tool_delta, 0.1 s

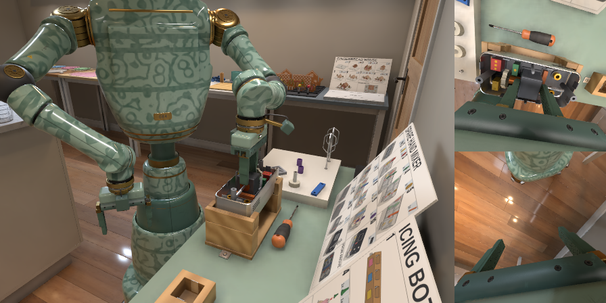R -281 509 679, 0 100 0, 96 0 29, 110. L 54 331 644, -1 100 0, -45 0 -89, 42. Base. Camera 1283, 0 38 92, 100 0 0

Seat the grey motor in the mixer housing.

R500500500 L500498500500500500487 B500500500
